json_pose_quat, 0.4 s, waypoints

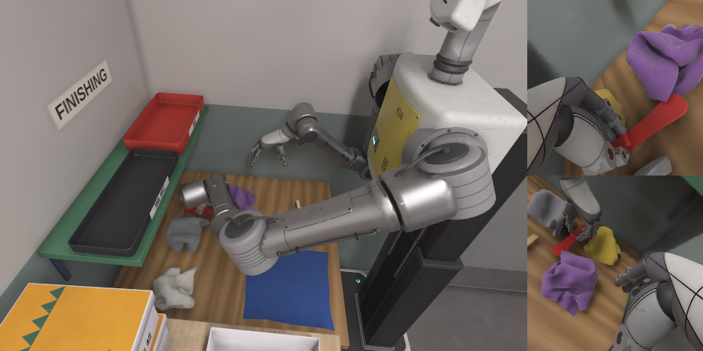R 414 -258 158, 0 0 -100, 100 0 0, 104, tips 9 -10 133, 25 112 135, 7 113 135, -11 113 131. L 651 -105 43, 20 -5 -98, 1 100 -5, 15, tips 16 -33 135, 25 -65 136, 7 -65 136, -11 -60 132. Base. Camera 395 632 885, 3 -75 -66, -100 -8 4
{"right": {"position": [0.414, -0.258, 0.158], "rotation": [0.002, -0.707, -0.707, 0.000], "gripper": 0.104, "thumb": [0.009, -0.010, 0.133], "index": [0.025, 0.112, 0.135], "middle": [0.007, 0.113, 0.135], "ring": [-0.011, 0.113, 0.131]}, "left": {"position": [0.651, -0.105, 0.043], "rotation": [0.103, 0.001, 0.994, -0.026], "gripper": 0.015, "thumb": [0.016, -0.033, 0.135], "index": [0.025, -0.065, 0.136], "middle": [0.007, -0.065, 0.136], "ring": [-0.011, -0.060, 0.132]}, "base": [0.000, 0.000, 0.000]}

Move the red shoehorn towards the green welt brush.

{"right": {"position": [0.414, -0.257, 0.158], "rotation": [0.001, -0.707, -0.707, 0.000]}, "left": {"position": [0.542, 0.004, 0.079], "rotation": [0.087, -0.164, 0.983, -0.014], "gripper": 0.000, "thumb": [0.017, -0.047, 0.131], "index": [0.024, -0.057, 0.134], "middle": [0.007, -0.060, 0.133], "ring": [-0.011, -0.057, 0.131]}}
